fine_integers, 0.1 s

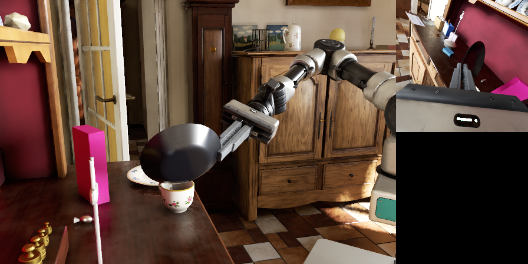R 365 399 155, 6 95 -30, 94 5 35, 7. Camera 13 1019 372, 53 -82 -24, -84 -54 -1
36461,39930,15481,-12515,-17121,-13113,663

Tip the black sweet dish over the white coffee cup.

35736,41995,14717,-12857,-19387,-13498,34
